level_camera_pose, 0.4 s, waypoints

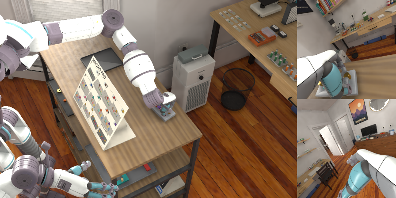R -141 1191 678, 60 58 55, 69 -4 -72, 119, tips 21 -14 152, 30 130 154, 6 130 155. L 149 1663 1367, 5 100 5, -54 7 -84, 7, tips 24 -37 133, 27 -75 134, 9 -55 81. Base. Camera 1702, 2 75 66, 100 -2 0
R465798419560558555569496428119t500500500i500500500m500500500 L537916592505600505446507416007t500500500i500500500m500500500 B500500500

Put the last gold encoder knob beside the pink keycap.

L537915592504600505446506416000t501496499i500504500
